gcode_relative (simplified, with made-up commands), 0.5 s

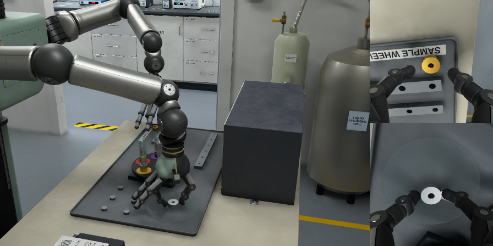R 697 -152 26, 0 0 -100, -86 -51 0, 30, tips 0 -25 145, 23 102 129, 0 23 146, -23 103 129. L 448 334 42, 0 0 -100, 12 99 0, 46, tips 0 33 144, 23 -102 129, 0 -31 146, -23 -102 129. Base. Camera 1036 -1081 670, -29 88 -38, 95 31 0

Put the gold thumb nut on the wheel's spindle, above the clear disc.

T1 G91 G1 X0.3 Y0.0 Z-2.0 A0.0 B0.0 C0.0 S8.2
T1 M100 (thumb) 0.0 7.0 -3.2
T1 M100 (index) 0.0 -7.3 6.4
T1 M100 (middle) 0.0 -12.1 -5.1
T1 M100 (ring) 0.0 -7.6 6.5
T2 G91 G1 X0.0 Y0.0 Z0.0 A0.0 B0.0 C0.0 S46.2
